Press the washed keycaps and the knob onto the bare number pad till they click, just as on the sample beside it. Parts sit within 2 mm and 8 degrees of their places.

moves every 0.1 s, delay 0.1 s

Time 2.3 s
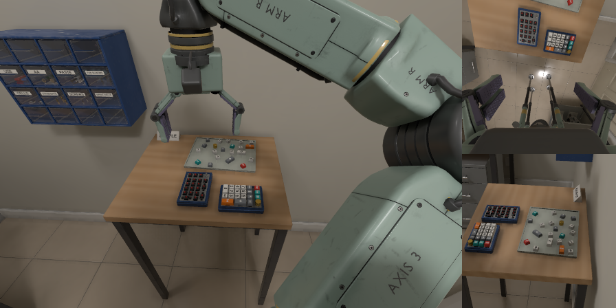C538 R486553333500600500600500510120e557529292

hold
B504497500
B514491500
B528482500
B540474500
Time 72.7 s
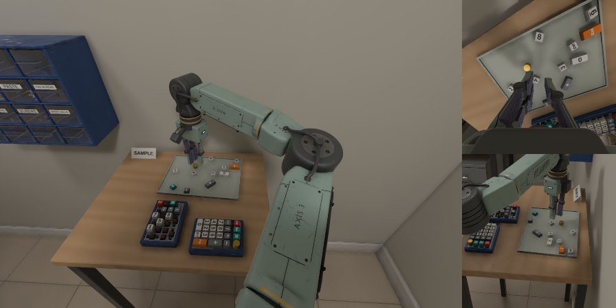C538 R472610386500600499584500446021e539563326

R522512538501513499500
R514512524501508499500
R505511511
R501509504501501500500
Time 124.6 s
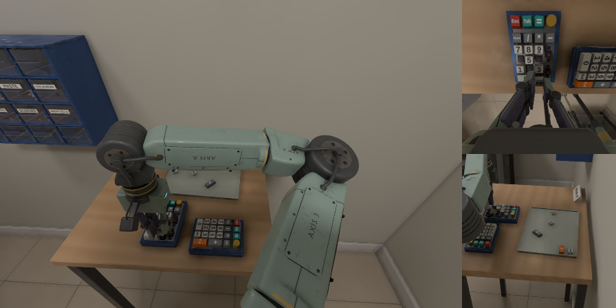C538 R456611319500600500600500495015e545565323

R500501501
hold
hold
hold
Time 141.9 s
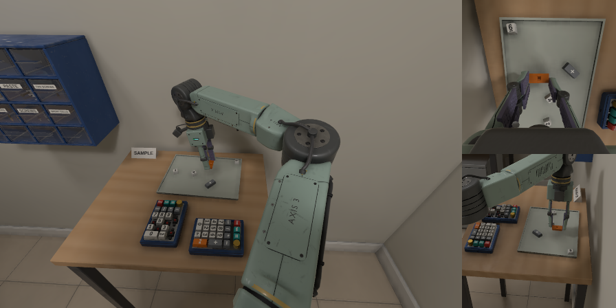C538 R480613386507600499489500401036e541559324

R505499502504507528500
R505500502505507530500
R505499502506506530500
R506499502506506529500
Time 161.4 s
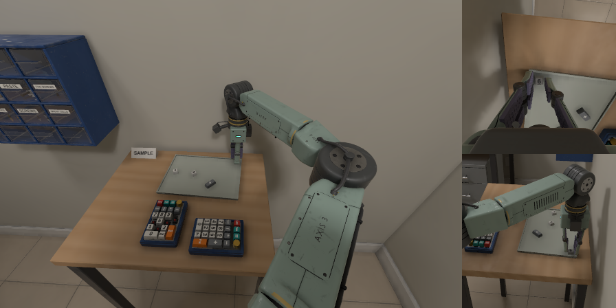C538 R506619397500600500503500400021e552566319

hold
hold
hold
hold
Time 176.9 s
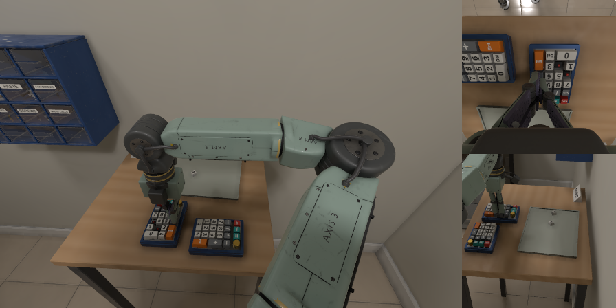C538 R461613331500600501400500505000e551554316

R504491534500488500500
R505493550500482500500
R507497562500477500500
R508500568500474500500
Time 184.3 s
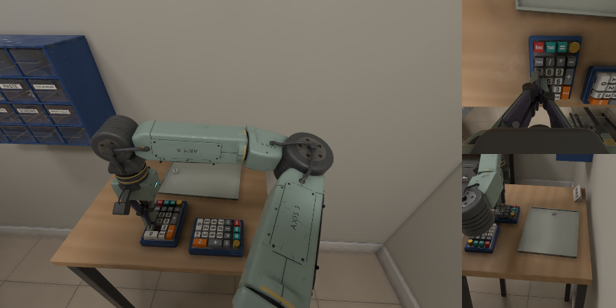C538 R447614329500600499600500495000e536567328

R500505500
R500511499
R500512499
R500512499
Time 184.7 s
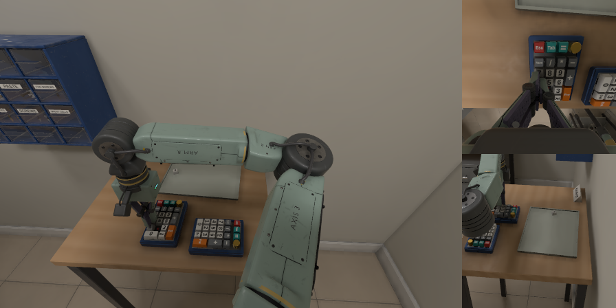C538 R447615329500600500600500495000e536567329

R501506499
R501498499
R501497499
R500497499
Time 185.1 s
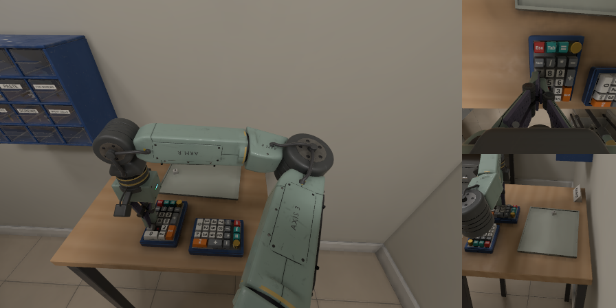C538 R447615329500600500600500495000e536567328

hold
hold
R500497500
R500495501
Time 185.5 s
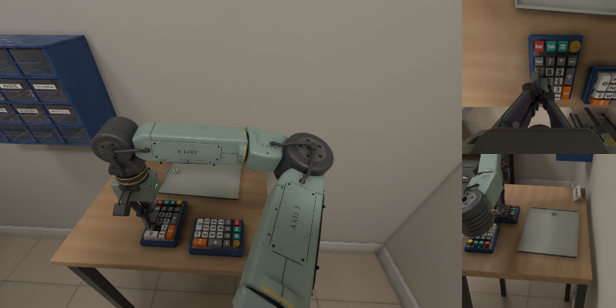C538 R447614328500600499600500495000e536567328

R500492506
R501490514500498500521
R502491529500494500500e501484496
R502493542500492500500e500485497
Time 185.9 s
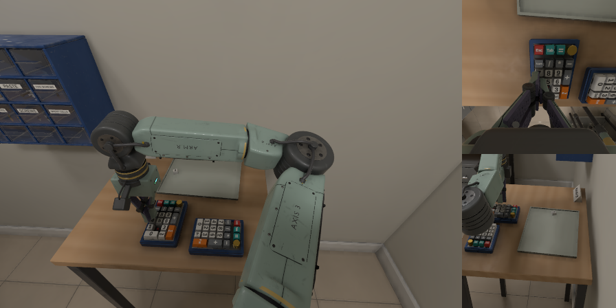C538 R447611331500600499600500496000e536566328

R503496553501491500500e496495501
R503500557501489500500e492505505
R503501560501488500500
R503502560500489500500
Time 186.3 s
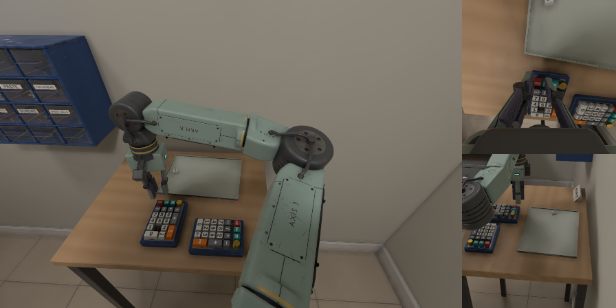C538 R448610354500600499599500511021e533563329

R503504559501489500500
R503509556501490500500
R502512544501492500500
R502513530501494500500
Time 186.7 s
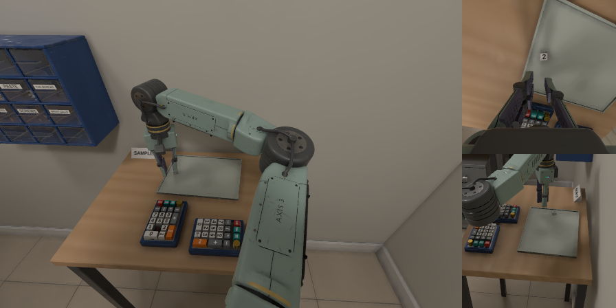C538 R449612377500600499597500526021e525566332

R501512516
R500510507
R499507501
R499505500
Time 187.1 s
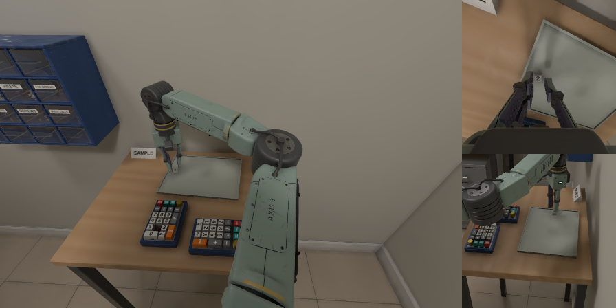C538 R450616383500600499596500530021e524568333

R500503500
hold
hold
hold
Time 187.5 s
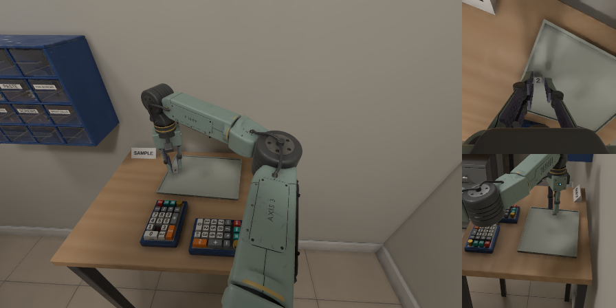C538 R450617383500600500596500529021e524568333

R500505499500499500500
R499509498
R499509499500499500500
R500505500500500500490
hold
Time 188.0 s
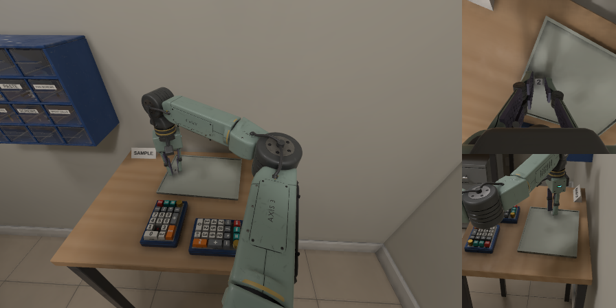C538 R449620383500600500595500531021e524570333

hold
hold
hold
R500500500500500500495
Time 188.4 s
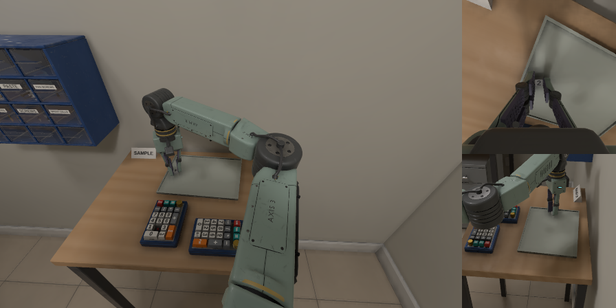C538 R450620383500600500595500530015e524570333

R500499500
R500494500
R500488498
R500481492500501500500
R500477483500503500500
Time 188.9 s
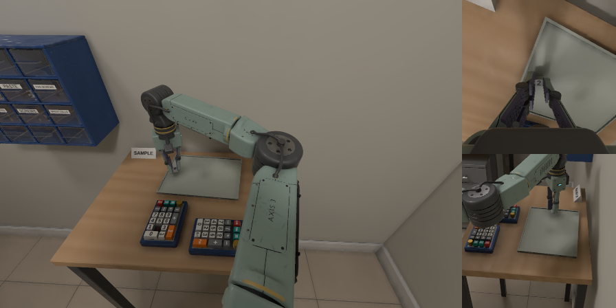C538 R450617382500600500595500530015e524569333

R501479466500506500500
R502483449500509500500
R502492436499511500500
R502497431499512500500
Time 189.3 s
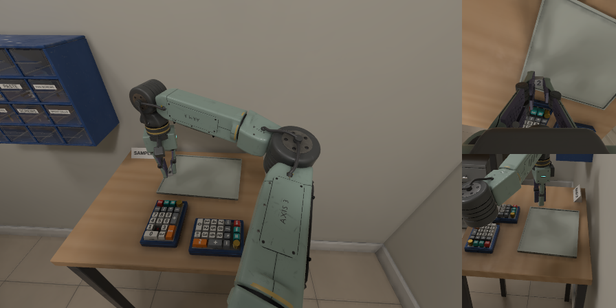C538 R450609363500600501598500519015e533563329

R502500428499512500500
R503500429498512500500
R502502433498512500500
R502503445498510500500
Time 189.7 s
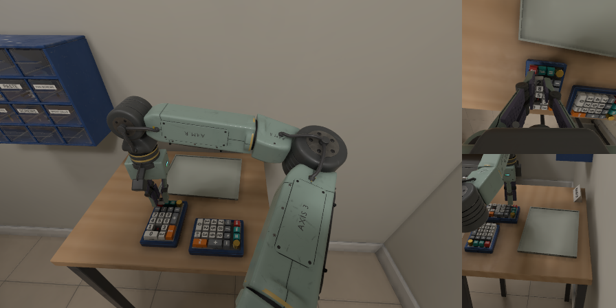C538 R451609334500600501600500502015e540560325

R501504463499506500500
R500504479499503500500
R500504492499502500500
R500504498
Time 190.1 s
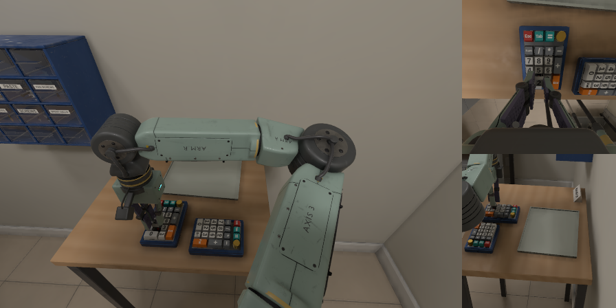C538 R451610324500600501600500496015e541559324

R500503500
hold
hold
hold
R500505500
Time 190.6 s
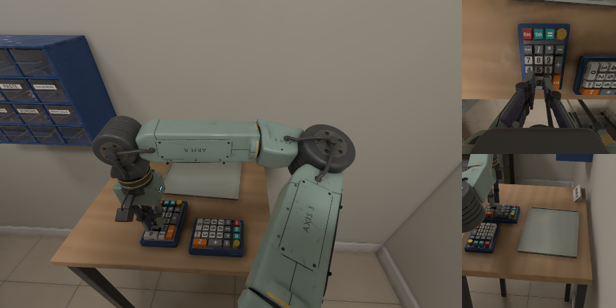C538 R451611324500600500600500495015e541559324

R499509501500499500500
R499510501
R500507500
hold
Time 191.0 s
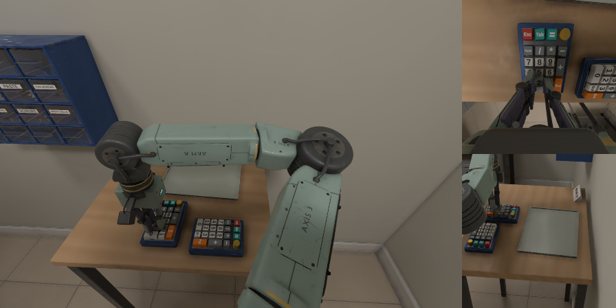C538 R451614324500600500600500496015e541561324

R500501500500500500510
R500501500500500500505
hold
hold
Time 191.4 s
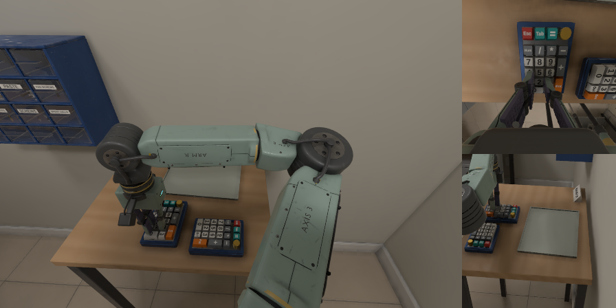C538 R451615324500600500600500496019e541561325

hold
R500499501
R500497501
R500497500
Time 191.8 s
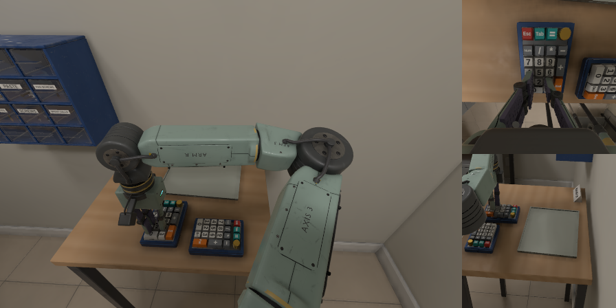C538 R451614324500600500600500496020e541561324

hold
hold
hold
R500500500500500500480
hold
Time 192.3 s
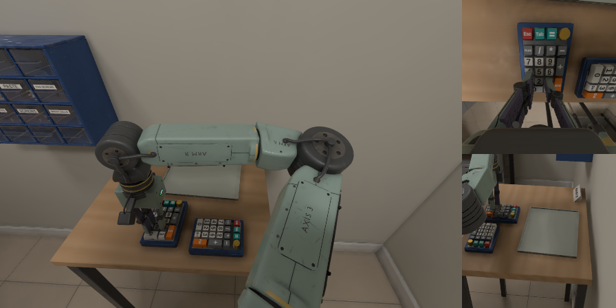C538 R451614324500600500600500496019e541561324

hold
hold
hold
hold
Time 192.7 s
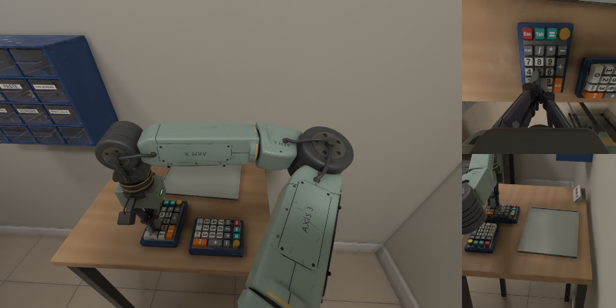C538 R451614324500600500600500496000e541561324

R500503500
R500509499
R500512499
R500512499
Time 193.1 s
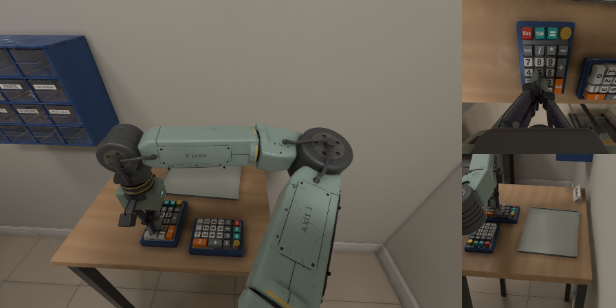C538 R451616324500600500600500496000e541562325

R500509499
R500501499
R500497499
hold
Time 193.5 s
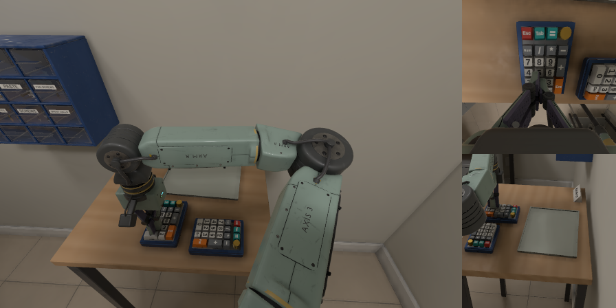C538 R451615323500600500600500496000e542561324

hold
hold
R500496500
R500492500500500500540
R501486501500500500540
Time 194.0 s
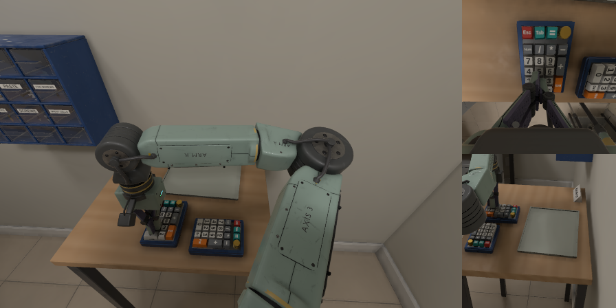C538 R451614323500600500600500496000e541561324

R501480502500500500540
R501475504500500500540
R502472504500500500540
R503470506500500500540
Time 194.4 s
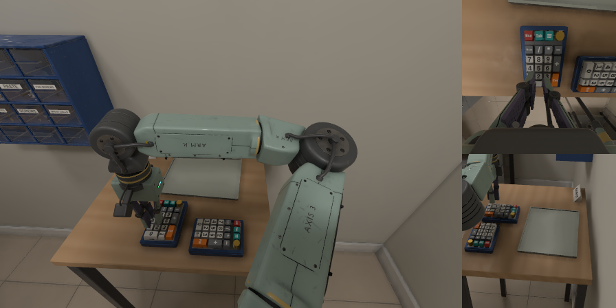C538 R452606324500600500600500496017e541558324

R503469506500500500540
R503468507500500500540
R503470506500500500540
R503474506500500500540
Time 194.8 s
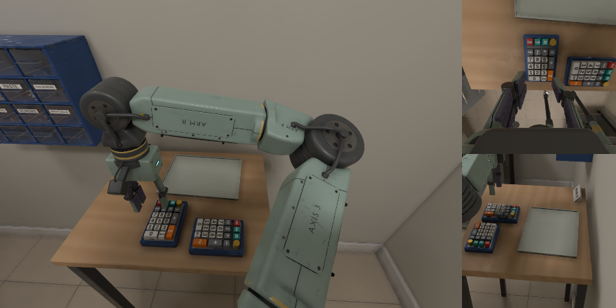C538 R453594327500600500600500496053e541552322

R503478505500500499540
R502484504500500499540
R501490502500500500540
R500495502
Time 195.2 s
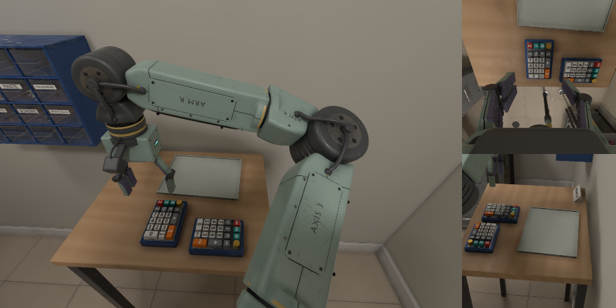C538 R454584329500600500600500496093e540548321

R500498501
hold
hold
hold
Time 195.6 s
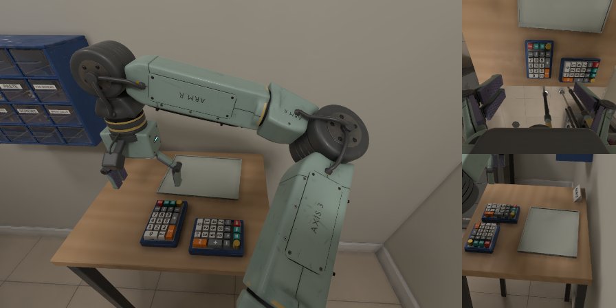C538 R454583329500600500600500496120e540548321

hold
hold
hold
hold
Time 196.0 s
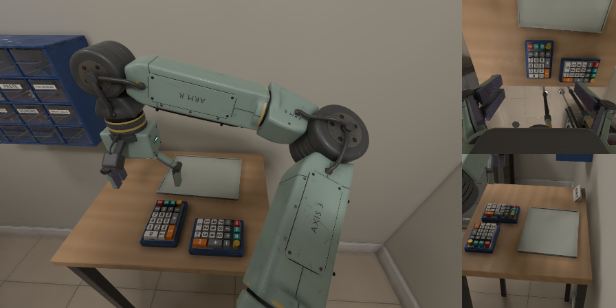C538 R454583329500600500600500496120e540548321

hold
hold
hold
hold
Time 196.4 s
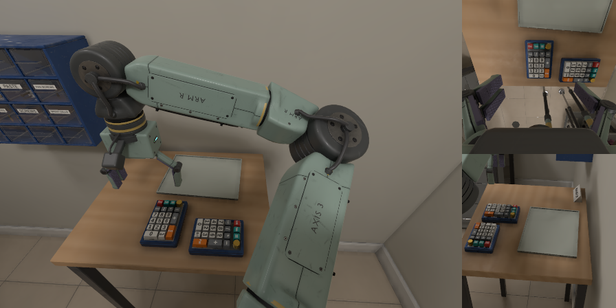C538 R454583329500600500600500496120e540548321

done
